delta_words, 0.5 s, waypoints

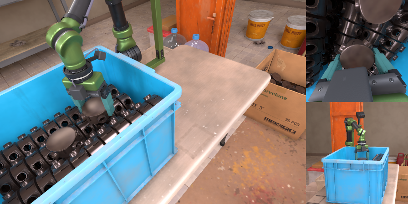R -212 382 381, 0 100 0, -97 0 23, 84. Camera 613, -7 70 71, 99 10 0

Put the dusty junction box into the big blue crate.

R down 33 tipaway 0 close 11
